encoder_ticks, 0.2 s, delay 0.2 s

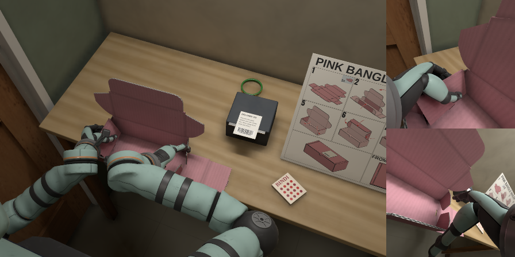R joints 65 39 -65 123 76 -141 154, 467 -94 853, 12 -4 -99, 94 -31 12, 81, tips 11 -25 96, 19 99 100, 4 105 101. L joints 23 6 -30 112 1 -112 155, 517 122 812, 67 -27 -69, -29 -95 9, 24, tips 14 -19 104, 18 -56 106, 4 -54 105. Torso joints 202. Base. Camera 70 -379 1743, 49 26 -83, 40 -92 -5
2784,2493,1303,3448,2916,447,3800,81,11,-25,96,19,99,100,4,105,101,2306,2115,1710,3324,2060,775,3816,24,14,-19,104,18,-56,106,4,-54,105,202,0,0,2048

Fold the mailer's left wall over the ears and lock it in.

2780,2507,1300,3408,2801,574,3672,81,11,-25,96,20,102,97,4,104,102,2305,2115,1710,3325,2060,775,3816,20,13,-22,104,18,-55,105,3,-53,105,201,0,0,2048
